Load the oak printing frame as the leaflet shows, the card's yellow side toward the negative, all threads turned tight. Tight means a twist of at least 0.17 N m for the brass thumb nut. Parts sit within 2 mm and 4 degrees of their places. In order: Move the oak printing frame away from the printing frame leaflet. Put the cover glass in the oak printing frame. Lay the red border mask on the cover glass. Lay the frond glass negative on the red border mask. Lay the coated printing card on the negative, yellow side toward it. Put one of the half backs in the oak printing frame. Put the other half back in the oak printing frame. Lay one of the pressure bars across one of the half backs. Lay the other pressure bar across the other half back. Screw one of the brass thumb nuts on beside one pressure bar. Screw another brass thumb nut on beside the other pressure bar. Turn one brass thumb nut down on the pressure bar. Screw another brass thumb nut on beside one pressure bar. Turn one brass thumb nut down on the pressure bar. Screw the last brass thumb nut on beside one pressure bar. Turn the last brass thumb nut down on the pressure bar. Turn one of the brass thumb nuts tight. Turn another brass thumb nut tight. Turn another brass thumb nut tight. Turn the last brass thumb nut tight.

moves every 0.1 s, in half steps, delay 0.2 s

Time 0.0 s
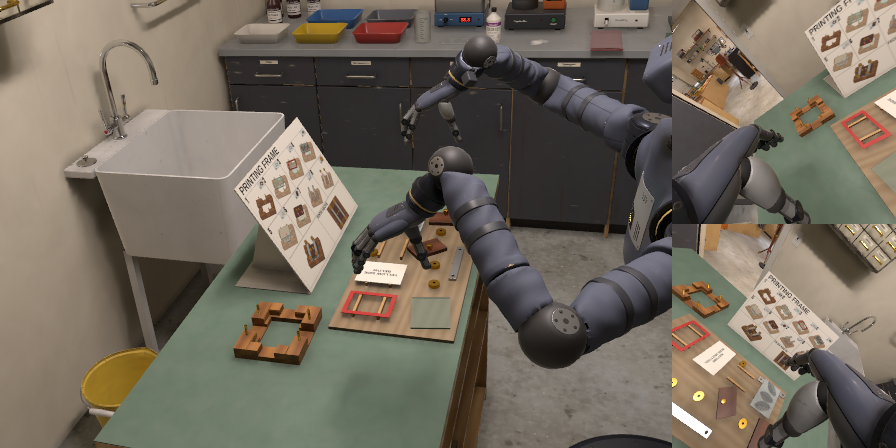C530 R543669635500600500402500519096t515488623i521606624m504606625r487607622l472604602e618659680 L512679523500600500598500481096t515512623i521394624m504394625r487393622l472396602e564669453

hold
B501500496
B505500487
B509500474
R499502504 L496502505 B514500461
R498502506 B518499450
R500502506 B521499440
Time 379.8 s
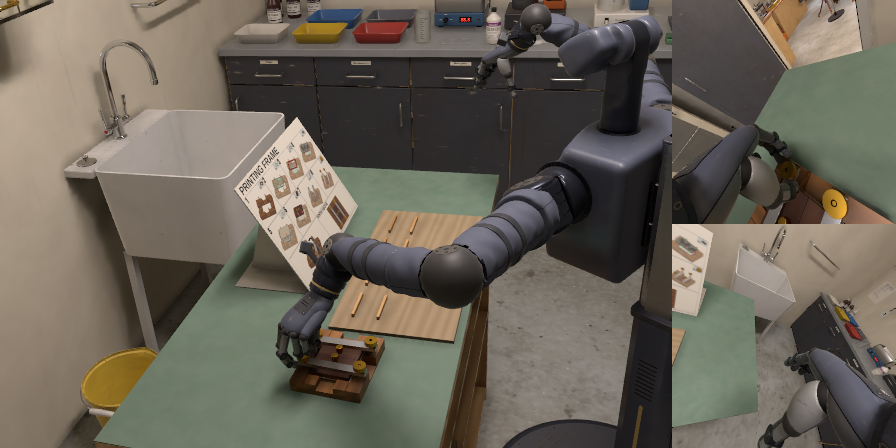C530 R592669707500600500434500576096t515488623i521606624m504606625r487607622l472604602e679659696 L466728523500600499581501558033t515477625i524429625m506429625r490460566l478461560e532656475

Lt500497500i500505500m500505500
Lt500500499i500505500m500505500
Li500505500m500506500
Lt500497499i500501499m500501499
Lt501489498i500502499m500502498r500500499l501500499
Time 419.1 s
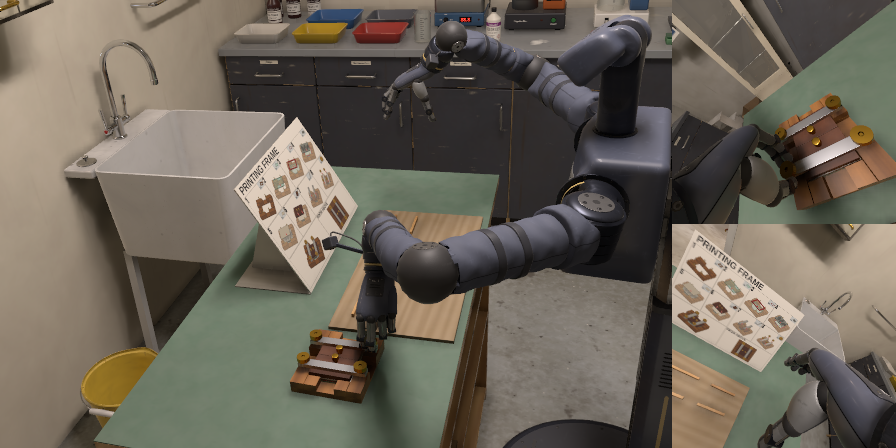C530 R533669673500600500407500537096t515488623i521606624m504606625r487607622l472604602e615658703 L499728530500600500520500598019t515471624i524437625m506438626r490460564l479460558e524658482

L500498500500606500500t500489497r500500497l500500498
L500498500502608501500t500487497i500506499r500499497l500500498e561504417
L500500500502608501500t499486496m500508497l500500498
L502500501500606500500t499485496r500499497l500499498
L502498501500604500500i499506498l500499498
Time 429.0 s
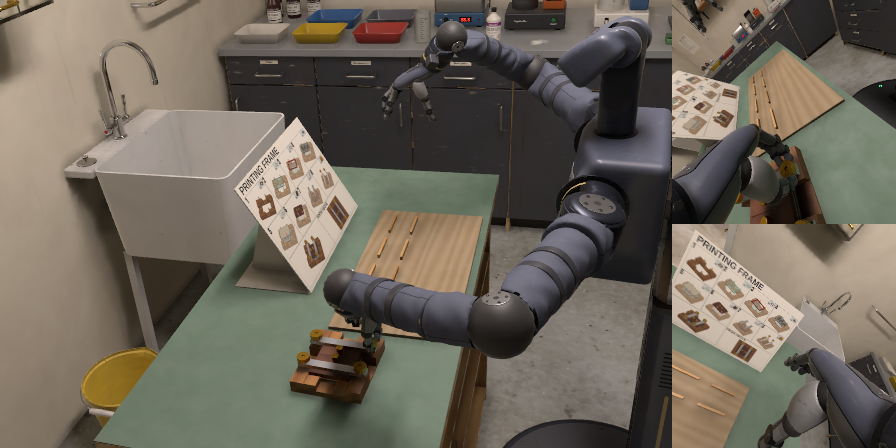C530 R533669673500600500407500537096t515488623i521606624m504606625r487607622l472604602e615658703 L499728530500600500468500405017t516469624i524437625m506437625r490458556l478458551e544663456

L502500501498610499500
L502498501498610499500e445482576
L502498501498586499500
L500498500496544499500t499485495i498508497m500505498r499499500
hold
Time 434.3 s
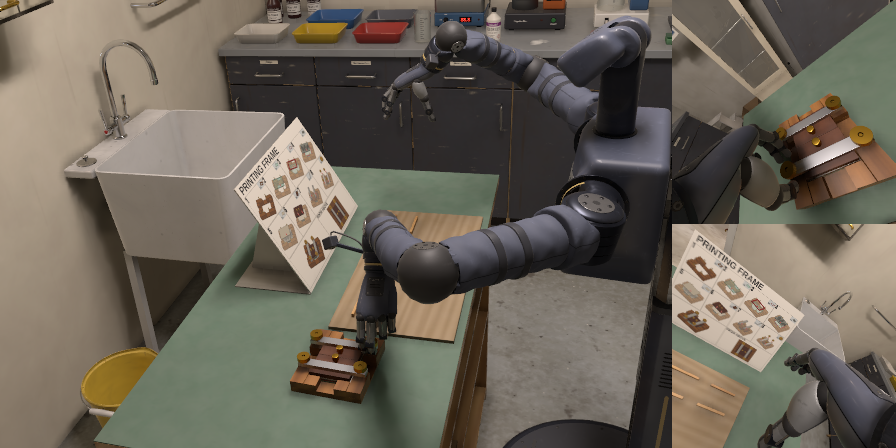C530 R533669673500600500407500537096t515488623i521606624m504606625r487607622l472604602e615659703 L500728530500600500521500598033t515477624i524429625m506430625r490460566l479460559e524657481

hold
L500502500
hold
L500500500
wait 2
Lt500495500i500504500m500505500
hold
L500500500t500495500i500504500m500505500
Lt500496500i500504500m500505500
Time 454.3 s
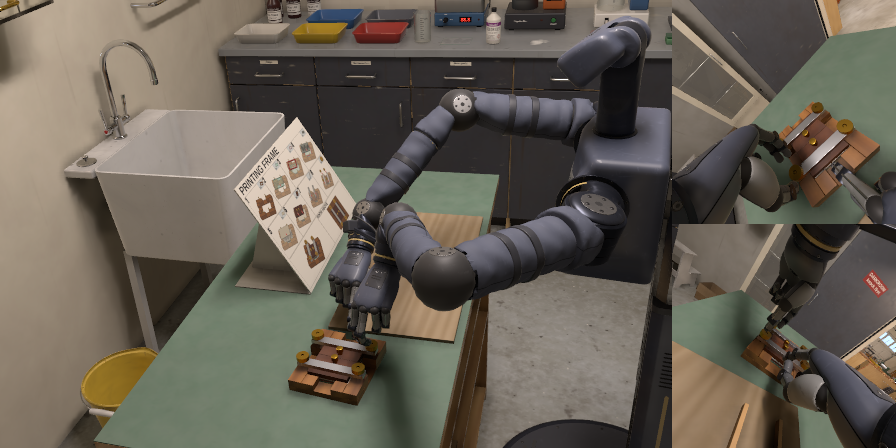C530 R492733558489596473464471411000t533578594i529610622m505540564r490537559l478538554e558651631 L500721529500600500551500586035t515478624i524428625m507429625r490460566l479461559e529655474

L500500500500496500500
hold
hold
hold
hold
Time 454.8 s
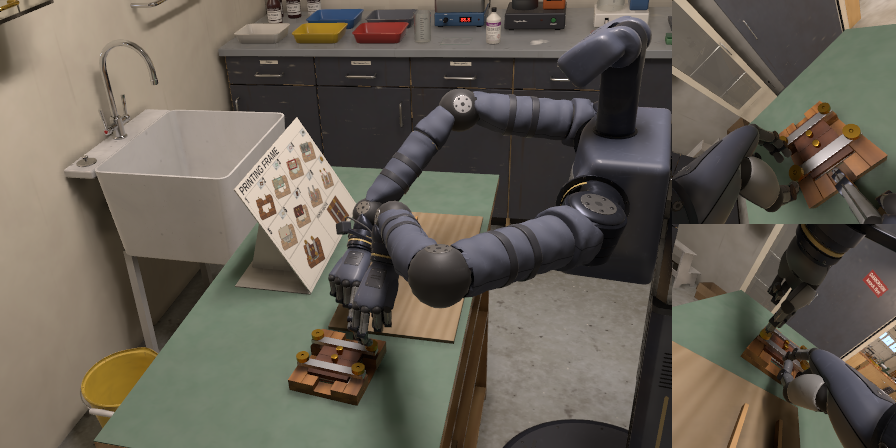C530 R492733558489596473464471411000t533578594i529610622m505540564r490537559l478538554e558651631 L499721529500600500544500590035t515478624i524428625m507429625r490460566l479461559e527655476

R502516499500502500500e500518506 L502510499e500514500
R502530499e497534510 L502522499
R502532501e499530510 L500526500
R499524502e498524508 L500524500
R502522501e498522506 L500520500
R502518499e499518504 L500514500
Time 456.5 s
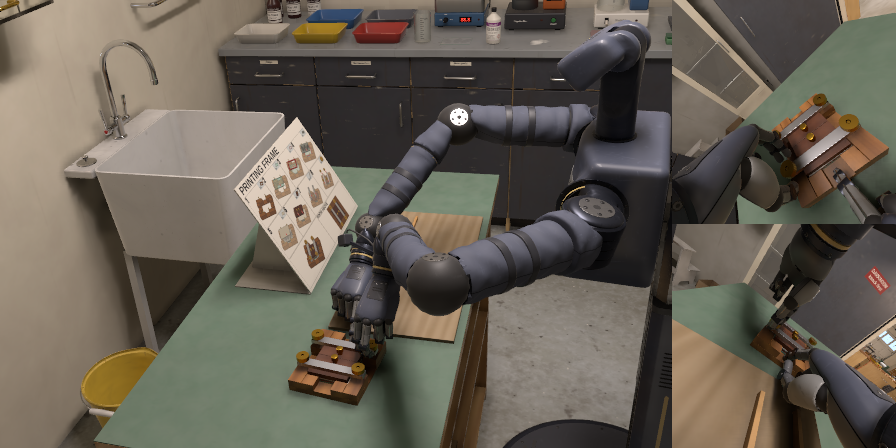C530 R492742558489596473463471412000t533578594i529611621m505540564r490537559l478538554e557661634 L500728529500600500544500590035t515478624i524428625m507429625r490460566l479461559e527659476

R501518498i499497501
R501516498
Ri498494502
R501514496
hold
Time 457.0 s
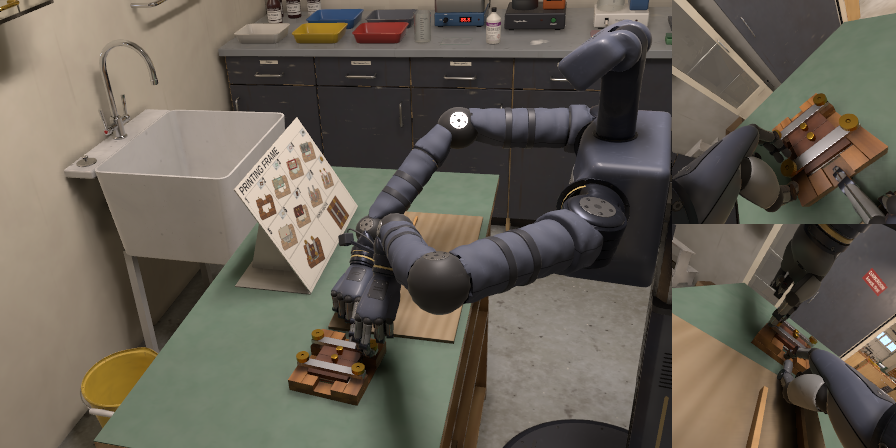C530 R492743558488595471463469412000t533578594i530615619m505540564r490537559l478538554e557664635 L500728529500600500544500590035t515478624i524428625m507429625r490460566l479461559e527659476

Ri498491503
R501514498i499491504 L496502499
R501518498i499490504 L495502496
R501522498 L495500496
R501524498i498489504
R501524498i498488505 L494502498
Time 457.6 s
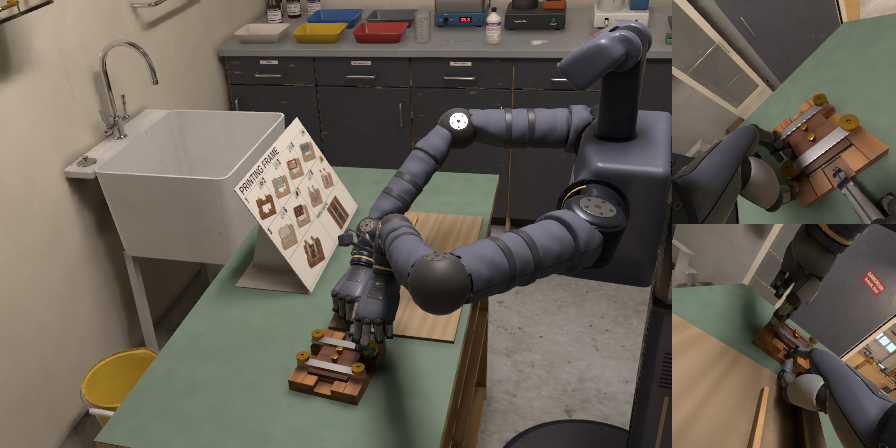C530 R492743558488595470464468413000t533578594i529614619m505540564r490537559l478538554e557664635 L500728528500600500545500590035t515478624i524428625m507429625r490460566l479461559e527659476

R501524498i498487505
R501526498i498486506
Ri498485506
Ri498483506
R501526496i498485506
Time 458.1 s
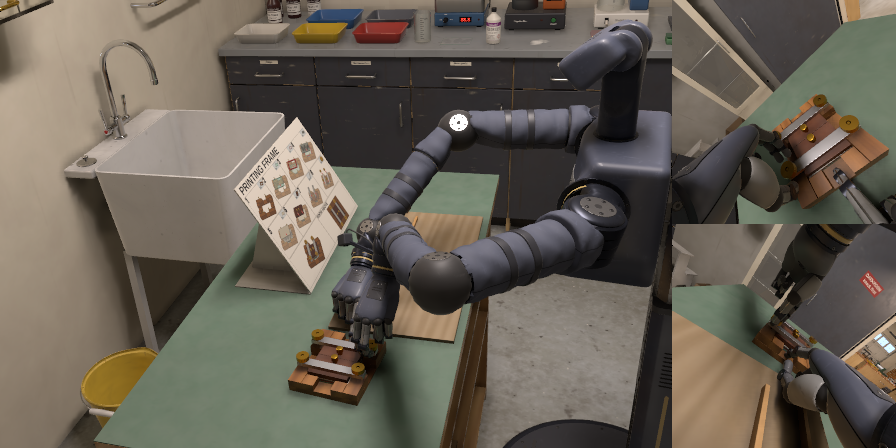C530 R492744558487594469464466413000t533578594i530616619m505540564r490537559l478538554e557666636 L500728528500600500544500590035t515478624i524428625m507429625r490460566l479461559e527659476

Ri497484506
R501528496i497483506 L494504498
L492506498
Ri497481507
Ri497480507
R501528496
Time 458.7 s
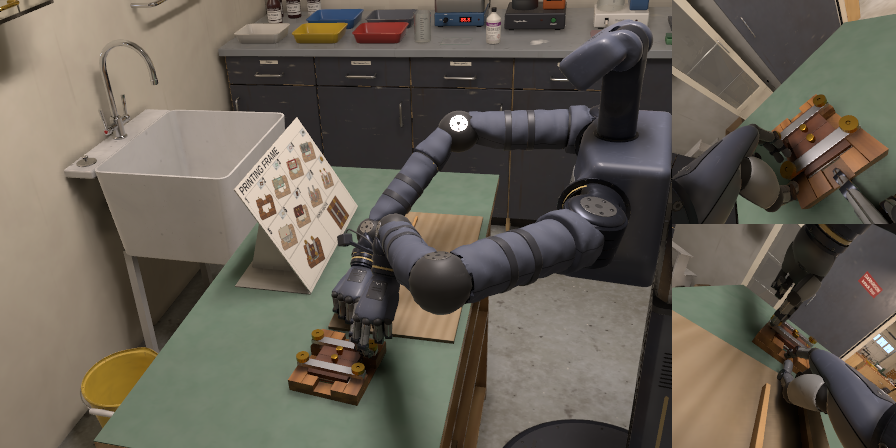C530 R492744558487594468464466413000t533578594i530616619m505540564r490537559l478538554e557667636 L499728529499600500545500590035t515478624i524428625m507429625r490460566l479461559e527659476

R501530496i497479507
Ri497478507 Lt500494500i499507500m500507500
Ri497477507 Lt500495500i499504500m500503500
Ri497476507 Lt501487498i499505499m499506498r500500499l500500499
Ri496475507 Lt500497500i500504500m500505500r500500501l500501500
Ri496474507 Lt500503501m500504501
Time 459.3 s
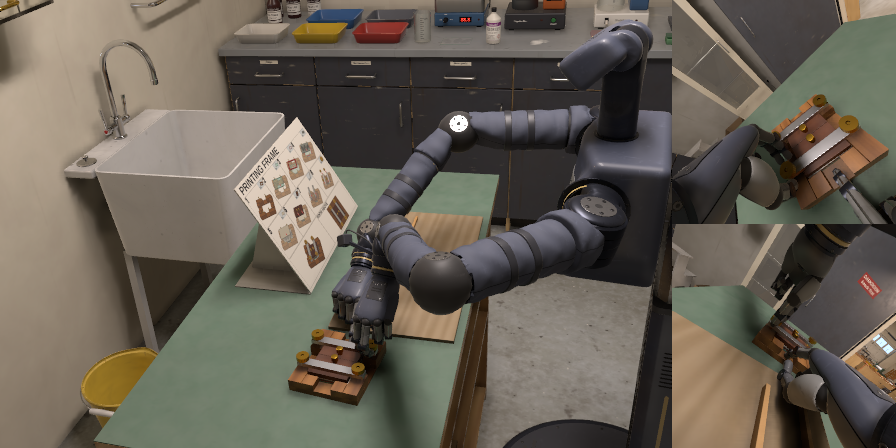C530 R492744558487594468464465414000t533578594i529615619m505540564r490537559l478538554e557667637 L499728528499600500544500590026t515474624i524433625m507433625r490460566l479461559e527659476

Ri496474507 Lm500498501r500500501
R501530498i497473507 Lt500498500i500499500m500501500
Ri497473507 L494504498t501484496i499506498m499508497r500499498l500499499
Ri497472507 Lt503471490i498513496m499515494r500500497l501500497
Lt504464484i498517494m499517492r500500497l501499497
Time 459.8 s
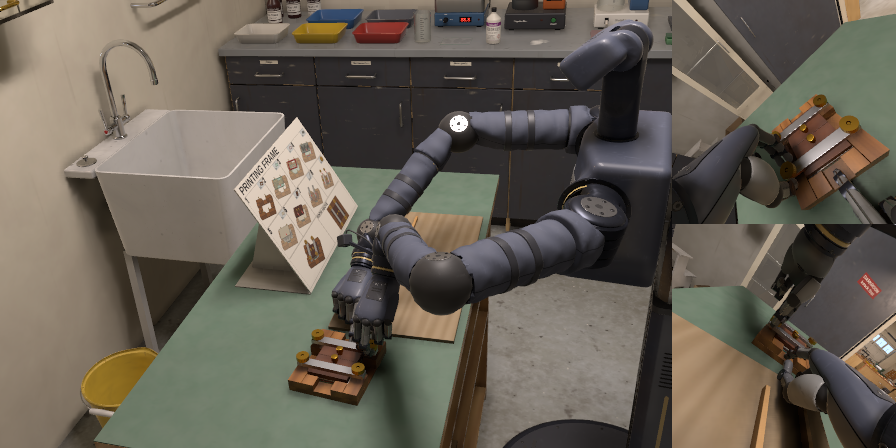C530 R492744558487594467464465414000t533578594i529614619m505540564r490537559l478538554e557667637 L499728528499600500544500590023t515473624i524436625m506435625r490460567l478461559e527659476

Ri496471507 L495502496501522498500r500500497
Ri496470507 L495504496501568498500m500516492r500500497l501499498
L495504496500602500500t503467486m500515493r500500497l500500498e555502428
Ri496469507 L495502496500614500500t502470488i497513496m500514494r500500497l500500498
Ri496468507 L495502496500614500500t501473489i497511496m500512495r500499497l500500498
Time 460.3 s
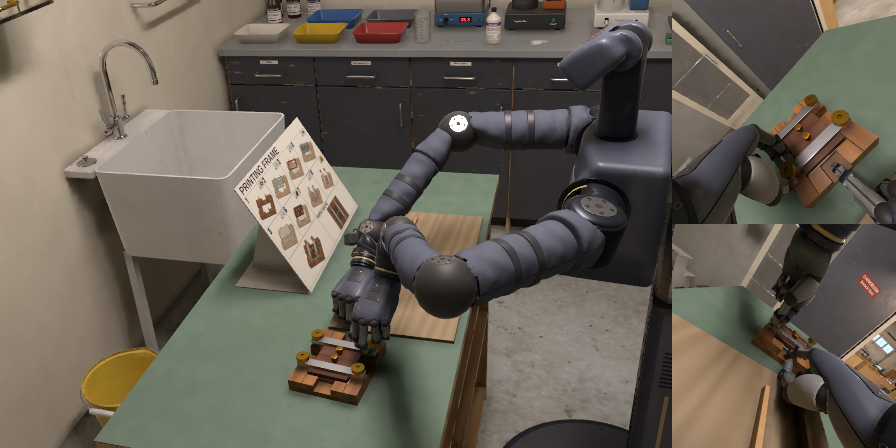C530 R492744558487594467464465414000t533578594i529614620m505540564r490537559l478538554e557667636 L499728529500600501563499577015t516469624i524439624m506439624r490460562l479460556e530660472

L495504496500610500500t500476491i498510497m500510496r500499497l500499498
L494504498501604502500t499479493i498509497m500509497l500499498
L494502498501594502500t498481494i499509497m499508497r500499498l500499498
Ri496469506 L495504496502586501500t498482494i499508497
L494504498502582501500t497483495m500507497r500499499l500499499
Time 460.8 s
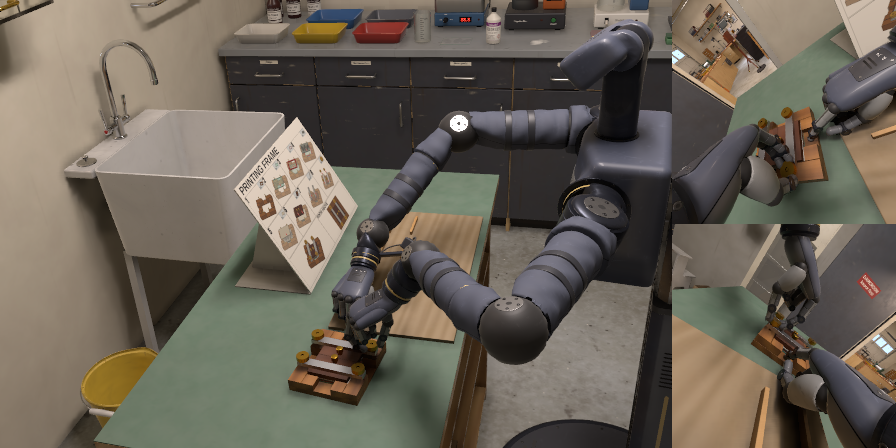C530 R492743557487594467464465414000t533578594i529612621m505540564r490537559l478538554e557667636 L499728528501600500599499487017t517470624i524438625m506439625r490459558l478459552e552666450

L494502498502578501500t497483494r500499499
Ri496468506 L492504498500576500500t497480493i498510497m500509496r499499499
L492504498500576500500t497479492m500511495
R501532502 L492502498502578501500t496477491i498512496
Ri497468506 L492502498502578499500t496477491m500512495r500499500
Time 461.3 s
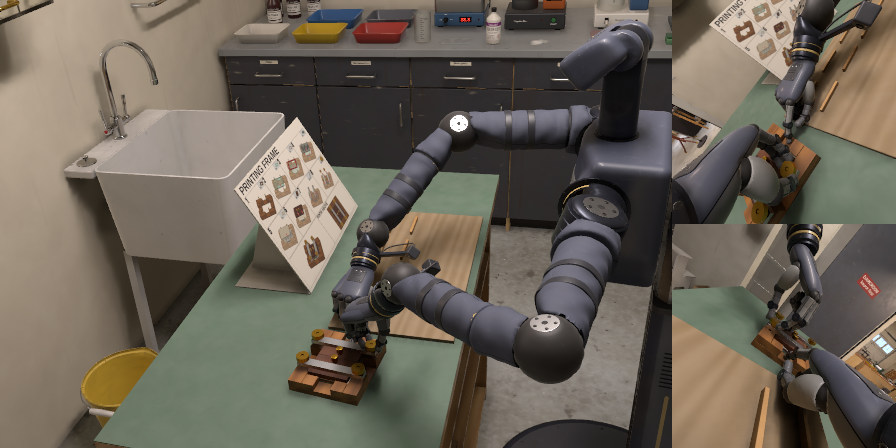C530 R492743557487594467464465414000t533578594i529612621m505540564r490537559l478538554e557667636 L500728528500600499564499423017t518469624i524438625m506438625r490458556l478458551e560668446

L494502498501572498500
L494502500500544500500t495477492
hold
L498502499501504498500t496478492m500509496
R502532501 L496502499501502498500t496480493
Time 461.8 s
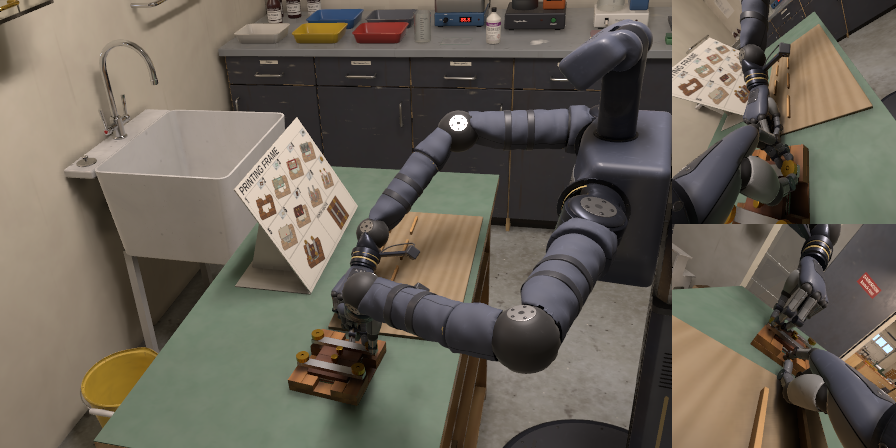C530 R492743558487594467464465414000t533578594i530611621m505540564r490537559l478538554e557666636 L499728528500600500509500400016t517469624i525437625m506440625r490457556l478458551e553667449

Ri496468506 Lt495482493i497512496m500508496
L496502499500498500500t496487496i498508498m500505498
L496504499500488500500t499496499i500502499m500502499
L496502499500474500500t501501500i501499500m500499500
L496502499500450500500t501502500i500498500m500498500
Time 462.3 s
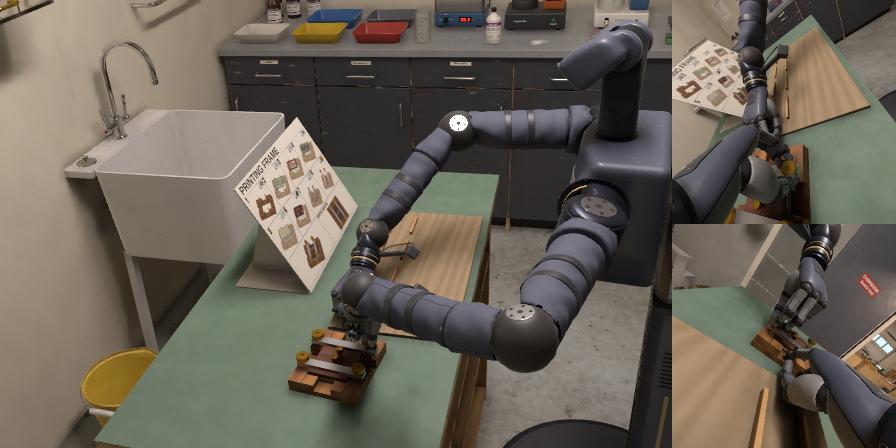C530 R492743557487594467464465414000t533578594i529611621m505540564r490537559l478538554e557667636 L499728528500600500508500400016t516469624i524437625m506439625r490457556l478458551e553667449

L496502499501432498500t500503500i500497500m500497500
L498502499501424498500t500504500i500496500m500496500
L498504501500424500500t500503500
Ri496468505 L495504503502430501500t499502500i499499500m500497500r500500503l500501501
L492502500502456501500r500502506l501502505
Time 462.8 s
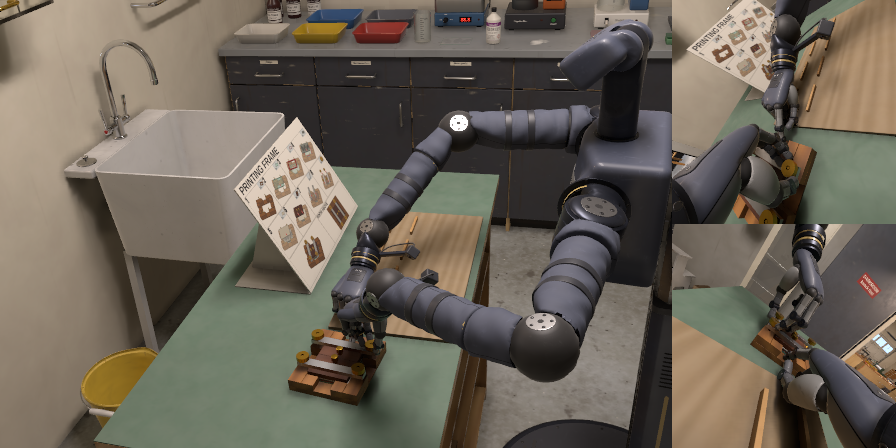C530 R492743557487594467464465414000t533578594i529611621m505540564r490537559l478538554e557666636 L499728528500600500554499416024t517473624i525433625m506435625r490457556l478458551e560668446

L494502500500482500500t499500500r500501504l500502504
Ri496469505 Lt499500500r500502505l501501506
Ll501501504
Lr500502503l501501503
R501532504 L494504498r500500502
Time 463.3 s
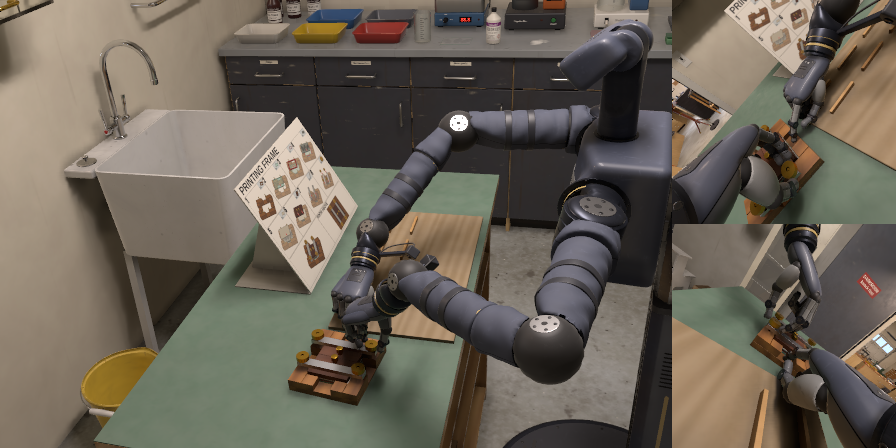C530 R492743557487594467464465414000t533578594i529610621m505540564r490537559l478538554e557666636 L499728528500600500579501439028t516475624i524431625m506432625r490459562l478460556e560669445

Lr500500502l500500501
Ri496470505
hold
Ri496471506
L496504501
L497504503
hold
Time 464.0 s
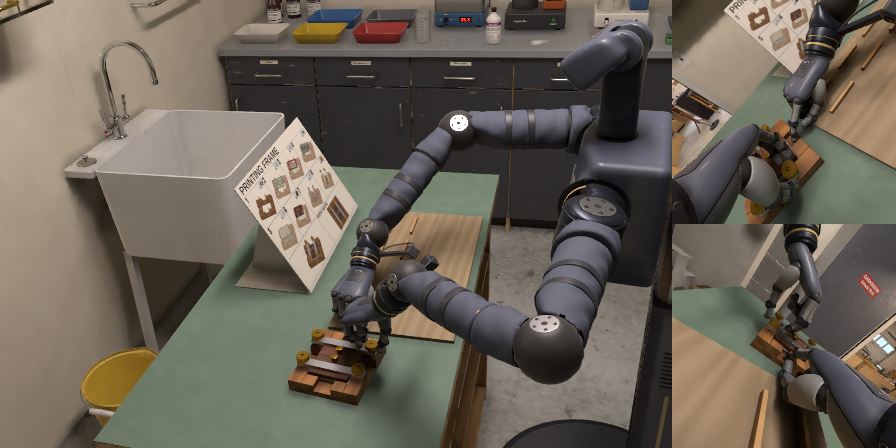C530 R492743557487594468464465414000t533578594i528610621m505540564r490537559l478538554e557666636 L499728528500600500579500439028t515475624i524431625m506432625r490460566l479461559e560669445

hold
hold
Ri497470505
L498504499
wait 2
Ri496471505 L496502501
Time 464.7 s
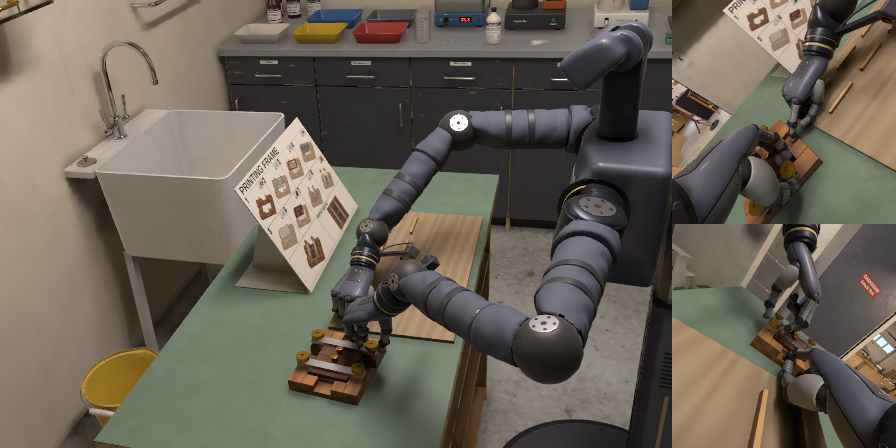C530 R492743557487594468464465414000t533578594i529610621m505540564r490537559l478538554e557666636 L500728528500600500579500439028t515475624i524431625m506432625r490460566l479461559e560669445

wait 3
Lt500496500i500505500m500505500
hold
Lt500496500i500505500m501505500
Lt499496500i500506500m501500500
Lt500493498i499504499m500504498
Lt502480493i498509496m499511495r500500497l500499498
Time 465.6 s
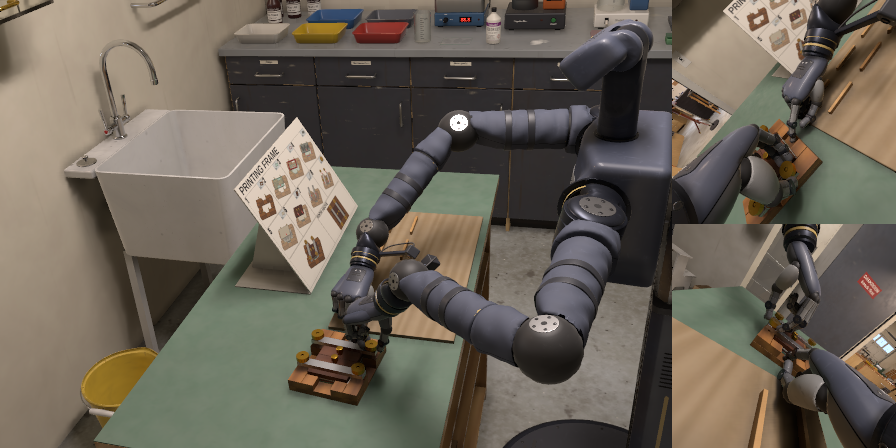C530 R492743557487594468464465414000t533578594i529610621m505540564r490537559l478538554e557666636 L500728528500600500579500439021t516472624i524436626m506436626r490460566l479461559e560669445

Ri496472505 Lt503474490i498511495m499514494l501500497
Lt502476491i498511496r500500497l501499497
L494502498501518498500t502476491i498512496r500500497l501499498
L494504498499548498500r500500497l501500498
L494504498498566499500t501474490m499514494r500500497l500500498
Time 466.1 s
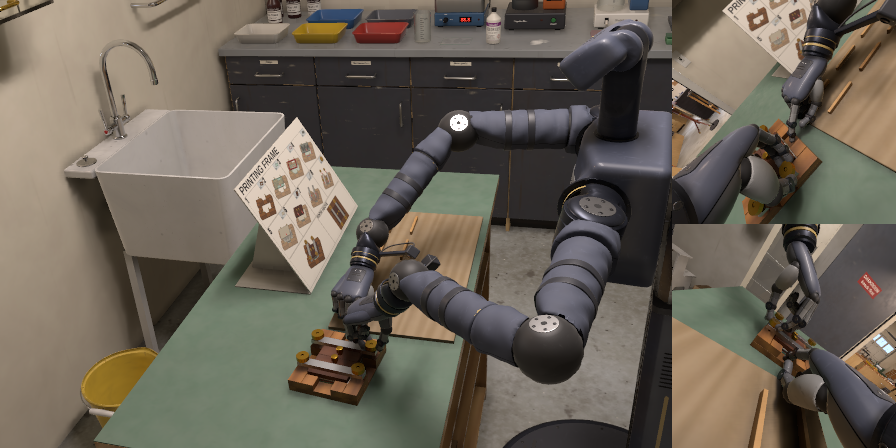C530 R492743557487594468464465414000t533578594i529610621m505540564r490537559l478538554e557666636 L500728529500600500579500439016t516469624i524439625m506437625r490460563l479461557e560669445

Ri497472505 L496504501500574500500t500471488i498515495m500515494r500500497l500500498
L496504501500578500500t498476491i498513496m500511495l500500498
L498502501502580499500t496474489i497515495m500511495r500499498l500499498
L498502501502558499500t495471487i497517493m500512494r500499498l500499498
L498502501502526501500t495470486i497518493m500513494
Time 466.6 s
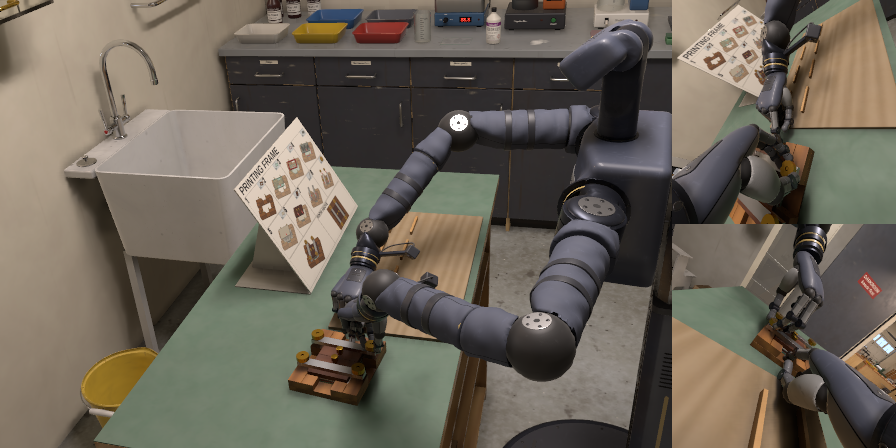C530 R492743557487594468464465414000t533578594i529610621m505540564r490537559l478538554e557666636 L499728528500600499533499406015t521468624i524437625m506440624r490460559l479460553e557668447

Lt494470487r500499499l500499499
Lt493471487i497516494
Lt497475490i497514495m501512495
L495502503499492498500t496488496i499506498m501505498
L496502501499480498500t500501500i500499500m500499500r500501500l500501500
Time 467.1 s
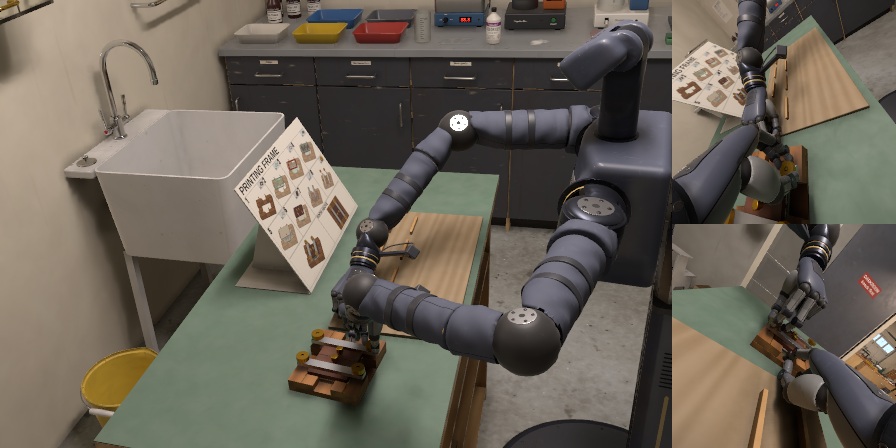C530 R492743557487594468464465414000t533578594i529610621m505540564r490537559l478538554e557666636 L500728528499600501508501400013t521467623i524438625m504440624r490458557l478458551e553668449

L496502501500460500500t500501500i500498500m500498500
L498500501500438500500t500502500i500497500m500497500
L498500499500426500500t500502500i500496500m500496500
Ri496472505 L496502501500424500500t500502500i500497500
L496504501500424500500m500498500
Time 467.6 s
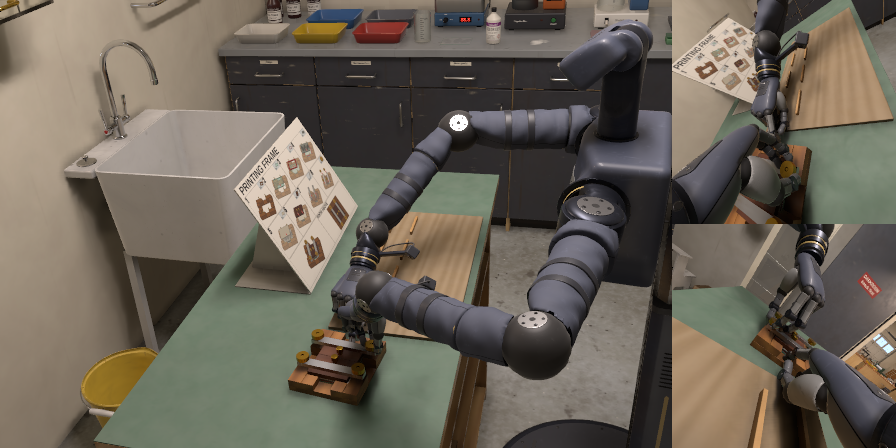C530 R492743557487594468464465414000t533578594i529610621m505540564r490537559l478538554e557666636 L500728528500600500536500407019t522471624i524436625m504437625r490459557l478459551e557668447

L494504500502444501500t499502500r500500501l501500501
L494504500502474501500t497502500i500499500m501498500r500500504l501501503
Lt495502500m502498500r500500507
Ll500501506
Lt497501500i499500500r500500504
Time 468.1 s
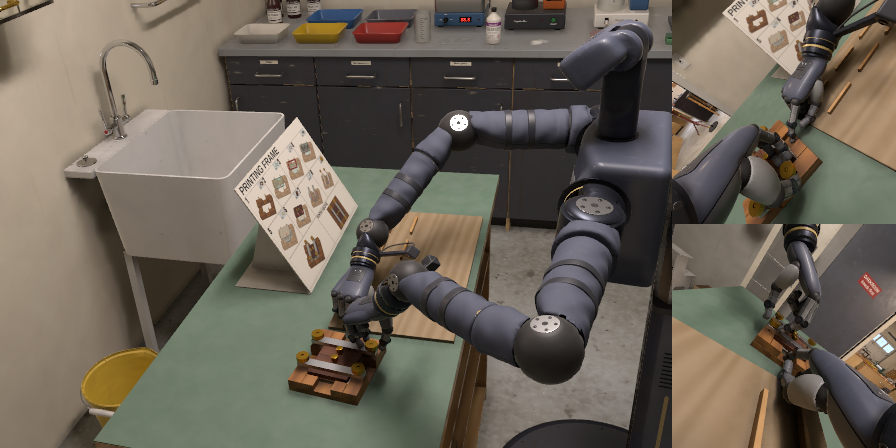C530 R492743557487594468464465414000t533578594i529610621m505540564r490537559l478538554e557666636 L500728529499600501579501438025t520473624i524433625m504433625r490460558l478460553e560669445

hold
Lr500500502l500500502
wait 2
Lt499492500i500504500m500504500
Lt499491500
Lt499497500i500504500m500504500
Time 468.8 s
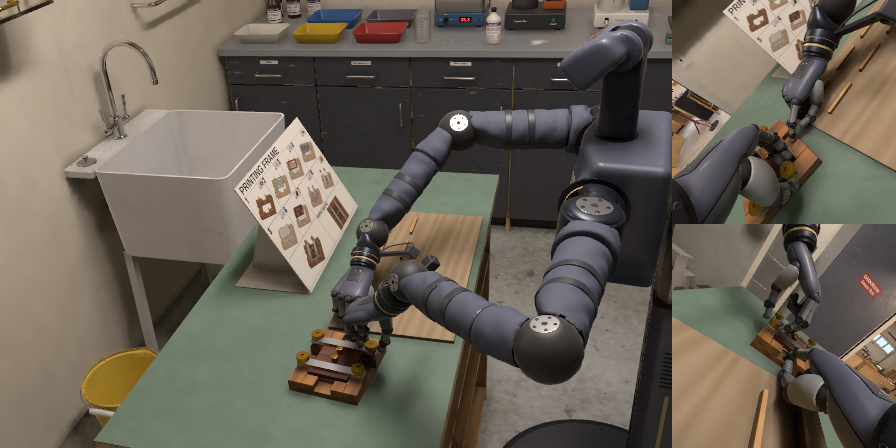C530 R492743557487594468464465414000t533578594i529610621m505540564r490537559l478538554e557666636 L500728528500600501579501438028t516475624i523432625m506432625r490460566l478461559e560669445

Lt500503500i500504500m500504500
L494502500t500503500i500504500m501500500
Lt501491498i500503499m500503499
Lt502476493i499509497m500509496r500500498l501500498
Lt503472490i498511496m499512495r500500497
